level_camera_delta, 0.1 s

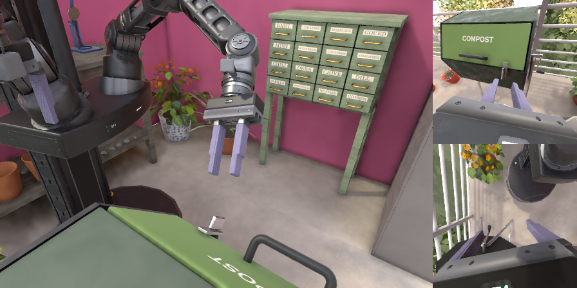R -348 225 421, 0 100 0, 32 0 95, 110. L 13 300 405, -17 64 -75, -85 29 44, 35. Camera 1220, 0 52 86, 100 1 0

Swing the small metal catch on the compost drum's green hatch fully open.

R500500500500500500500 L500507486495491505500
